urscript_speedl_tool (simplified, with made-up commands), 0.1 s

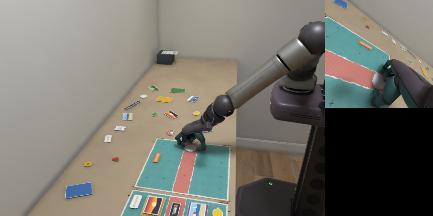R 100 656 949, -1 100 0, -91 -1 41, 33, tips 16 14 109, 15 79 110, 6 44 73, -10 40 63, -21 38 57. Base. Camera 1439, -1 45 90, 100 2 0

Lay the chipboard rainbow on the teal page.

speedl(in_tool([-0.022, 0.017, -0.088, 0.00, 0.00, 0.00]), a=5)
rq_move(186)
set_thumb([0.000, 0.000, 0.000])
set_index([0.000, 0.000, 0.000])
set_middle([0.000, 0.000, 0.000])
set_ring([0.000, 0.000, 0.000])
set_little([0.000, 0.000, 0.000])
set_base([0.000, 0.000, 0.00])
